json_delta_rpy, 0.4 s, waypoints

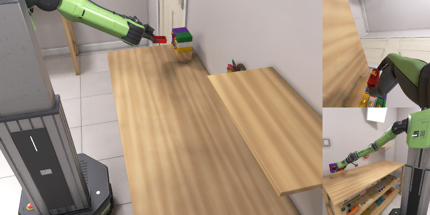R 416 -634 137, -7 -77 -63, 100 -6 -4, 32, tips 15 15 124, 15 79 125, 6 45 64, -10 43 57. Base. Camera -1057 -337 895, 74 -17 -65, -23 -97 -1

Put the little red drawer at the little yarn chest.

{"arm": {"position": {"x": 20.4, "y": -0.9, "z": 12.9}, "rotation": {"roll": -1.4, "pitch": -1.0, "yaw": 4.0}, "grip": 0.17, "thumb": {"thumb_x": 0.0, "thumb_y": 6.5, "thumb_z": -0.8}, "index": {"index_x": 0.6, "index_y": -7.4, "index_z": -0.6}, "middle": {"middle_x": 0.0, "middle_y": 0.1, "middle_z": 0.0}, "ring": {"ring_x": 0.0, "ring_y": 0.1, "ring_z": 0.0}}, "base": {"forward": 0.2, "left": 0.0, "turn_left": 0.0}}
